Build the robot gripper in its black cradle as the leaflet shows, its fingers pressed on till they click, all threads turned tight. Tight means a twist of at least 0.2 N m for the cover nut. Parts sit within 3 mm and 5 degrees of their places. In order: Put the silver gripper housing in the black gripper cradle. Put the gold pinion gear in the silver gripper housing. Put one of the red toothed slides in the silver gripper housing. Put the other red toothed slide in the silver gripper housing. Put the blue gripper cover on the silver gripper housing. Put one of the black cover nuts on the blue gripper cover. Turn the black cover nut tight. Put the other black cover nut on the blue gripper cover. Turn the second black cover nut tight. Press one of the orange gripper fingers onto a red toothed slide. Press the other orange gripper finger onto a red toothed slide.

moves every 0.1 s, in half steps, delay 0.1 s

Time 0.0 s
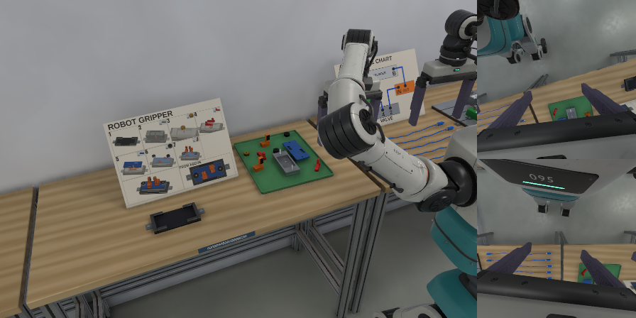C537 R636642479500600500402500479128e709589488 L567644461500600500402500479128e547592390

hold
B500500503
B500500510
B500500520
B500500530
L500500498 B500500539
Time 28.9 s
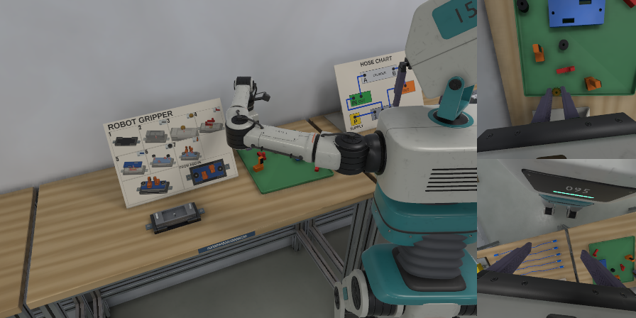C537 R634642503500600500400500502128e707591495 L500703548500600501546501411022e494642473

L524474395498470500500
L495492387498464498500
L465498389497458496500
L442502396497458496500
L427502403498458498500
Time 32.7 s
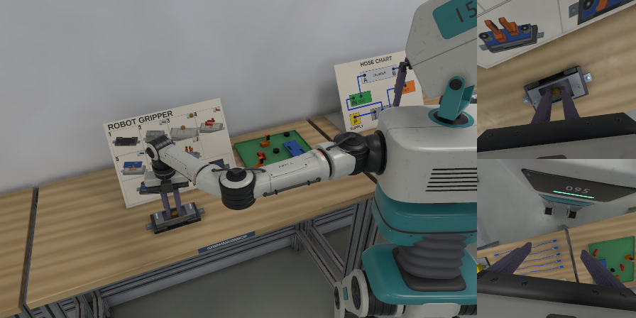C537 R634642502500600500400500502128e707590495 L437714466500600500599500514022e494646417

hold
hold
hold
hold
hold
L500476502e504506497
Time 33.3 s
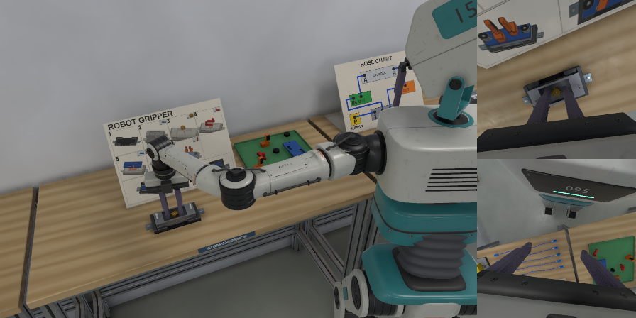C537 R634642502500600500400500502128e707591495 L438714466500600500599500514032e494646417

L507452505500502500492
L528434517500510500500
L551428530500516500500
L577450546500524500500
L593480556500530500500e503504493
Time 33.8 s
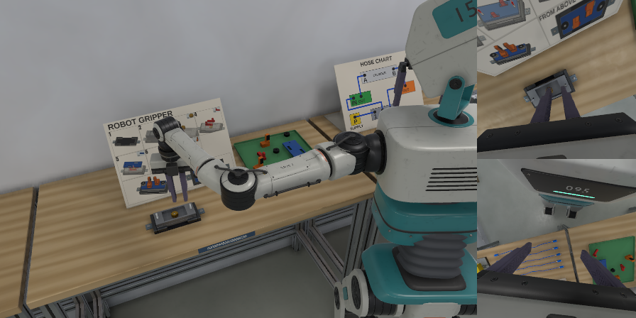C537 R634642502500600500400500502128e707590495 L448699473499600500600501502024e495644414

L599494565500534498500e497508507
L598500572500534498500e492500520
L595502576500536498500e487496535
L592502579499536496500e483496548
L587500584500536498500e482496561
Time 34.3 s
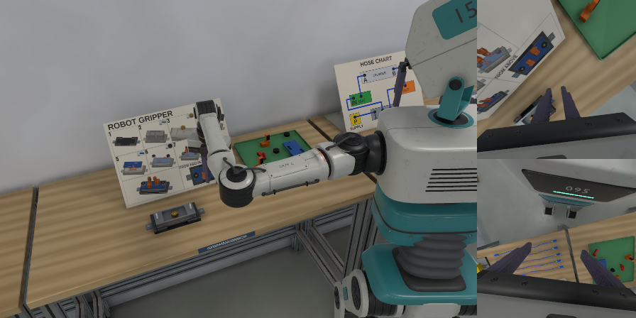C537 R634642502500600500400500502128e707591495 L472698490499600500596501472024e493645418

L583500587500538498500e482494571
L578500592502538498500e486494580
L575502595502538498500
L571500596502540500500
L569500596502540500500
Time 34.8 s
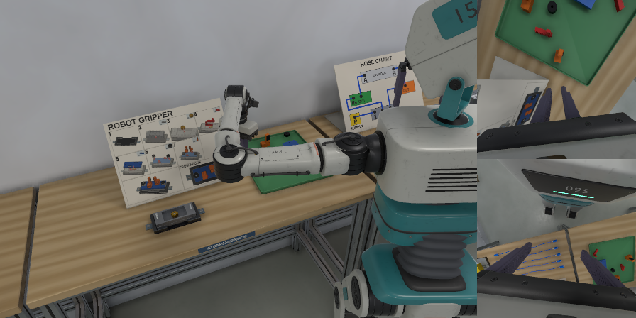C537 R634642502500600500400500502128e707591495 L495698516500600500580500439024e489643439

L567500599500538500500
L565502597500538500500
L561512588502534500500
L552524573502528500500e525496572
L530538545502518500500
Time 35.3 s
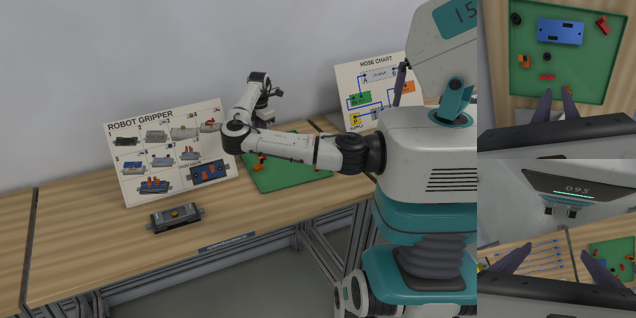C537 R634642502500600500400500502128e707591495 L513700541500600499553499415024e493642468

L510542518502508500500
L500528502
hold
hold
hold
